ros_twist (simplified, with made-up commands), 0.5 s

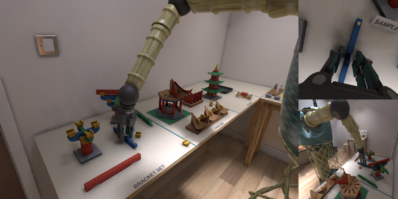R 687 -220 33, 18 -10 -98, -45 -89 1, 37. Camera 329 357 502, 35 -86 -38, -92 -38 3

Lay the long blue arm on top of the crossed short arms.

twist: {linear: {x: 0.002, y: 0.000, z: -0.012}, angular: {x: 0.00, y: 0.00, z: 0.00}}
gripper: {position: 0.012}
